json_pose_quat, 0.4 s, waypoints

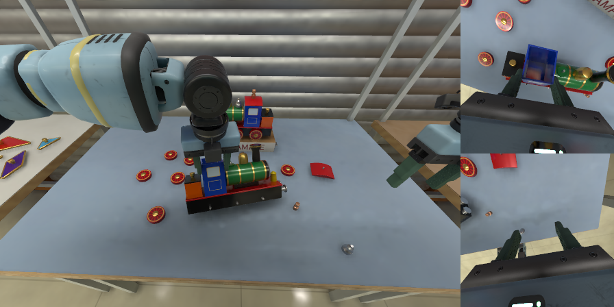R 442 -363 179, 0 1 -100, 0 -100 -1, 70. L 495 58 143, 11 4 -99, 23 -97 -2, 55. Base. Camera 223 3 448, 73 3 -69, 4 -100 0
{"right": {"position": [0.442, -0.363, 0.179], "rotation": [0.004, -1.000, 0.001, -0.001], "gripper": 0.070}, "left": {"position": [0.495, 0.058, 0.143], "rotation": [0.016, -0.992, -0.114, -0.058], "gripper": 0.055}, "base": [0.000, 0.000, 0.000]}

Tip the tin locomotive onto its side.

{"left": {"position": [0.495, 0.063, 0.137], "rotation": [-0.010, -0.970, -0.234, 0.063], "gripper": 0.045}}
